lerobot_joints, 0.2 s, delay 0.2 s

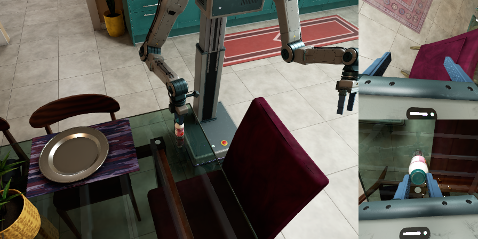R joints -9 26 110 26 -99 91, 390 -372 114, 0 0 -100, 99 14 0, 32. L joints 28 6 93 18 -89 -153, 710 241 300, 52 -21 -83, 29 -87 39, 110. Torso joints 913. Camera 1211 -626 1058, -64 20 -74, 30 95 -1
{"right_j1.pos": -8.9, "right_j2.pos": 25.6, "right_j3.pos": 109.9, "right_j4.pos": 25.6, "right_j5.pos": -99.0, "right_j6.pos": 90.5, "right_grip.pos": 30, "left_j1.pos": 28.4, "left_j2.pos": 6.2, "left_j3.pos": 93.0, "left_j4.pos": 18.0, "left_j5.pos": -89.4, "left_j6.pos": -153.0, "left_grip.pos": 100, "t1.pos": 913.5}

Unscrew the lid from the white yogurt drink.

{"right_j1.pos": -5.3, "right_j2.pos": 26.9, "right_j3.pos": 114.1, "right_j4.pos": 27.8, "right_j5.pos": -105.7, "right_j6.pos": 98.0, "right_grip.pos": 0, "left_j1.pos": 30.2, "left_j2.pos": 4.4, "left_j3.pos": 90.0, "left_j4.pos": 26.5, "left_j5.pos": -87.6, "left_j6.pos": -124.6, "left_grip.pos": 77, "t1.pos": 913.5}
